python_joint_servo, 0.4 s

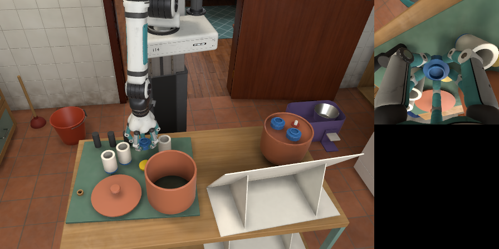R joints 24 40 125 0 15 -25, 429 -164 78, 0 0 -100, 100 0 0, 46, tips 0 -31 146, 29 -10 146, 18 24 146, -18 26 146, -30 -10 146. Torso joints 855. Base. Camera 1265 -246 922, -71 21 -67, 28 96 1
arm.servo_j([0.421, 0.690, 2.178, 0.008, 0.270, -0.430])
arm.gripper.move(0.046)
arm.move_thumb(0.000, -0.031, 0.146)
arm.move_index(0.029, -0.010, 0.146)
arm.move_middle(0.018, 0.024, 0.146)
arm.move_ring(-0.018, 0.026, 0.146)
arm.move_little(-0.030, -0.010, 0.146)
torso.move(0.855)
base.move(0.000, 0.000, 0.000)

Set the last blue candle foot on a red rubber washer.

arm.servo_j([0.284, 0.528, 2.245, 0.004, 0.363, -0.429])
arm.gripper.move(0.031)
arm.move_thumb(0.000, -0.022, 0.142)
arm.move_index(0.015, -0.005, 0.140)
arm.move_middle(0.010, 0.013, 0.141)
arm.move_ring(-0.010, 0.013, 0.140)
arm.move_little(-0.016, -0.005, 0.140)
